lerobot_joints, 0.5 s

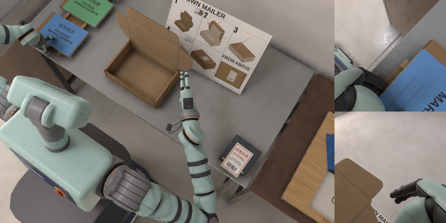R joints 16 55 -13 133 25 -19 41, 484 -154 237, 67 53 -53, 42 32 85, 81, tips 13 -10 103, 18 89 104, 3 90 105. L joints 8 105 -35 114 -115 40 25, 407 491 39, 82 3 -57, 57 2 82, 21, tips 13 -26 105, 18 -64 105, 3 -56 106. Torso joints 199. Base. Camera 51 -390 1318, 27 20 -94, 57 -82 -1
{"right_j1.pos": 15.6, "right_j2.pos": 54.9, "right_j3.pos": -13.3, "right_j4.pos": 133.3, "right_j5.pos": 25.2, "right_j6.pos": -19.3, "right_j7.pos": 41.3, "right_grip.pos": 100, "right_thumb_x.pos": 12.6, "right_thumb_y.pos": -10.3, "right_thumb_z.pos": 103.3, "right_index_x.pos": 17.8, "right_index_y.pos": 89.0, "right_index_z.pos": 104.3, "right_middle_x.pos": 3.4, "right_middle_y.pos": 89.6, "right_middle_z.pos": 105.3, "left_j1.pos": 8.3, "left_j2.pos": 104.5, "left_j3.pos": -35.4, "left_j4.pos": 114.4, "left_j5.pos": -115.3, "left_j6.pos": 39.6, "left_j7.pos": 25.1, "left_grip.pos": 26, "left_thumb_x.pos": 13.0, "left_thumb_y.pos": -25.9, "left_thumb_z.pos": 104.8, "left_index_x.pos": 17.7, "left_index_y.pos": -63.8, "left_index_z.pos": 105.3, "left_middle_x.pos": 3.4, "left_middle_y.pos": -55.5, "left_middle_z.pos": 106.1, "t1.pos": 199.3, "forward.pos": 0.0, "left.pos": 0.0, "turn_left.pos": 0.0}

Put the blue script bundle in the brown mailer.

{"right_j1.pos": 15.6, "right_j2.pos": 54.9, "right_j3.pos": -13.3, "right_j4.pos": 133.3, "right_j5.pos": 25.2, "right_j6.pos": -19.2, "right_j7.pos": 41.3, "right_grip.pos": 100, "right_thumb_x.pos": 12.6, "right_thumb_y.pos": -10.3, "right_thumb_z.pos": 103.3, "right_index_x.pos": 17.8, "right_index_y.pos": 89.0, "right_index_z.pos": 104.3, "right_middle_x.pos": 3.4, "right_middle_y.pos": 89.6, "right_middle_z.pos": 105.3, "left_j1.pos": 8.3, "left_j2.pos": 106.3, "left_j3.pos": -34.9, "left_j4.pos": 115.0, "left_j5.pos": -113.1, "left_j6.pos": 39.3, "left_j7.pos": 24.6, "left_grip.pos": 0, "left_thumb_x.pos": 17.4, "left_thumb_y.pos": -59.0, "left_thumb_z.pos": 87.1, "left_index_x.pos": 17.1, "left_index_y.pos": -35.8, "left_index_z.pos": 96.8, "left_middle_x.pos": 4.2, "left_middle_y.pos": -44.2, "left_middle_z.pos": 99.9, "t1.pos": 199.3, "forward.pos": 0.1, "left.pos": 0.3, "turn_left.pos": 0.0}
